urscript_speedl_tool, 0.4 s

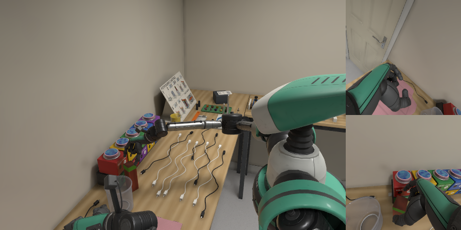R -226 715 1036, -38 87 -32, -67 -2 75, 50, tips 15 2 124, 15 91 125, 6 44 74, -10 40 66, -22 39 60. L -245 538 527, -30 46 83, 89 -17 42, 15, tips 18 -26 107, 17 -68 107, 6 -43 74, -10 -40 67, -21 -39 60. Base. Camera 895, -2 43 90, 100 4 0

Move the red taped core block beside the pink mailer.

speedl(in_tool([-0.035, 0.010, 0.066, 0.00, 0.00, 0.00]), a=5) # right
rq_move(145) # right
set_thumb([0.000, 0.016, 0.000]) # right
set_index([0.000, -0.016, 0.001]) # right
set_middle([0.000, 0.000, 0.000]) # right
set_ring([0.000, 0.000, 0.000]) # right
set_little([0.000, 0.000, 0.000]) # right
speedl(in_tool([0.000, 0.000, 0.000, 0.00, 0.00, 0.00]), a=5) # left
rq_move(215) # left
set_thumb([0.000, 0.000, 0.000]) # left
set_index([0.000, 0.000, 0.000]) # left
set_middle([0.000, 0.000, 0.000]) # left
set_ring([0.000, 0.000, 0.000]) # left
set_little([0.000, 0.000, 0.000]) # left
set_base([0.000, 0.000, 0.000])
